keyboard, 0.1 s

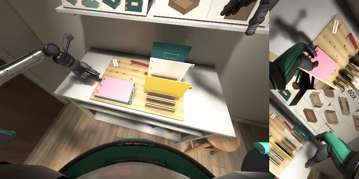R 278 112 303, 0 100 0, 2 0 100, 96, tips 15 -12 123, 21 106 124, 4 106 125, -13 107 122, -28 104 102. L -217 418 386, 86 49 -17, 37 -81 -45, 16, tips 15 -32 124, 23 -63 125, 6 -63 125, -10 -39 64, -21 -39 58. Base. Head 1 52. Camera 525, 0 83 55, 100 0 0

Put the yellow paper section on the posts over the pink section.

L> d4 r5 s1 i3 e1 l2 ring 0 -1 1
